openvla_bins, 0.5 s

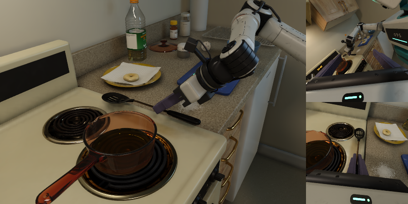R 19 14 690, -61 40 68, 53 -43 73, 8. L 272 70 273, -19 -36 91, 91 28 30, 128. Camera 412, -3 -87 -50

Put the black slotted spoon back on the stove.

128 148 137 132 126 132 0 128 128 128 128 128 128 255
